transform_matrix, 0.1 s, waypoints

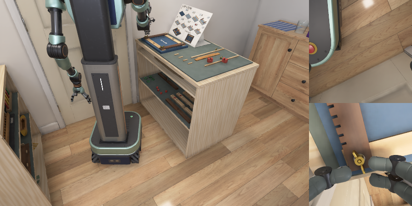R 608 -253 873, 0 0 -100, -95 -30 0, 19, tips 0 -19 130, 12 17 130, -12 18 131. L 80 286 488, 0 6 -100, 3 100 6, 126, tips 0 75 145, 12 -74 147, -12 -74 147. Base. Camera -1184 -337 1480, 78 0 -62, 1 -100 0
right matrix: 0.302 -0.953 0.004 0.608 -0.953 -0.302 0.002 -0.253 -0.001 -0.004 -1.000 0.873; gripper: 0.019; thumb: 0.000 -0.019 0.130; index: 0.012 0.017 0.130; middle: -0.012 0.018 0.131
left matrix: -1.000 0.027 -0.005 0.080 0.026 0.998 0.060 0.286 0.006 0.060 -0.998 0.488; gripper: 0.126; thumb: 0.000 0.075 0.145; index: 0.012 -0.074 0.147; middle: -0.012 -0.074 0.147
base: 0.000 0.000 0.000

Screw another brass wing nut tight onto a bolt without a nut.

right matrix: 0.305 -0.953 0.002 0.609 -0.953 -0.305 -0.001 -0.253 0.001 -0.002 -1.000 0.876; gripper: 0.020; middle: -0.012 0.017 0.131
left matrix: -1.000 0.023 -0.004 0.080 0.023 0.998 0.060 0.285 0.005 0.060 -0.998 0.489
base: -0.001 0.000 0.000
